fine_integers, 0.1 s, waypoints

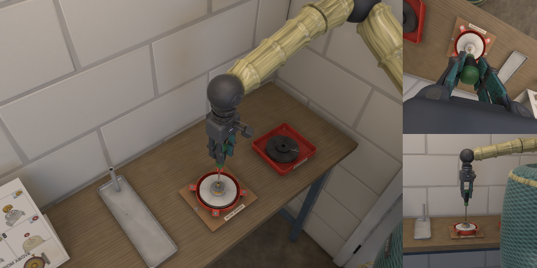R 674 -82 250, 0 0 -100, 35 94 0, 28. Base. Camera 462 503 1042, 28 -59 -76, -91 -42 0
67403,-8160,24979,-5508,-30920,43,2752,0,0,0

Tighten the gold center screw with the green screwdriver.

67432,-7954,24750,-17861,-25800,4,41,72,1,1
